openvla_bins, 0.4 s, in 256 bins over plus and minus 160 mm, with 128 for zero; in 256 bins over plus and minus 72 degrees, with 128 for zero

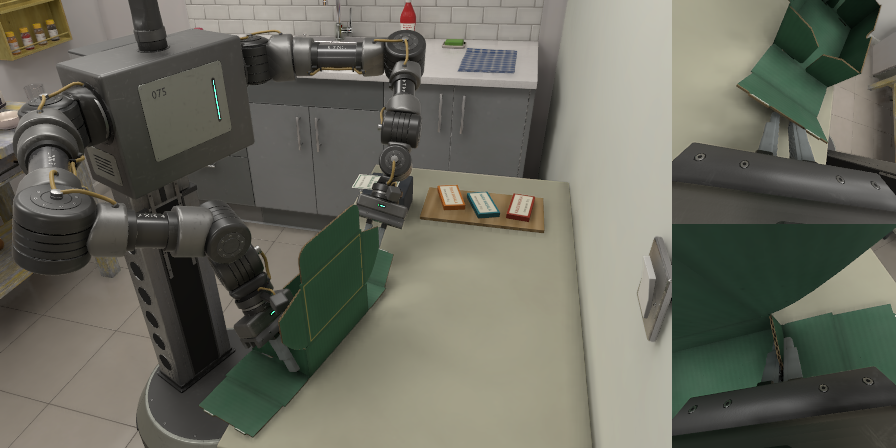R -74 246 953, 46 86 22, -57 47 -68, 2. L 70 64 1185, -31 95 -4, -95 -30 13, 14. Base. Camera 734, -5 -84 -53

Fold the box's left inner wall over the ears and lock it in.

128 128 128 128 128 128 0 119 116 103 147 100 113 33 128 128 128
